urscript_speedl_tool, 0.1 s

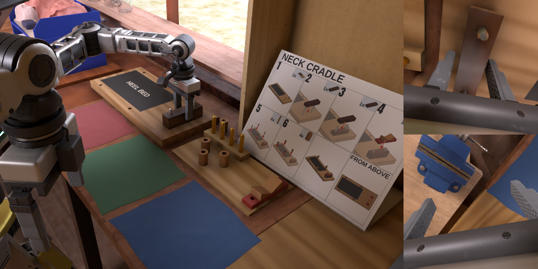R -191 362 358, 0 100 0, 8 0 100, 110. L -50 567 970, 0 100 0, -61 0 79, 46. Base. Camera 1517, 1 56 83, 100 -1 0

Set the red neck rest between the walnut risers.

speedl(in_tool([0.000, 0.000, 0.000, 0.00, 0.00, 0.00]), a=5) # right
rq_move(0) # right
speedl(in_tool([0.000, -0.001, -0.035, 0.00, 0.00, 0.00]), a=5) # left
rq_move(148) # left
set_base([0.000, 0.000, 0.00])
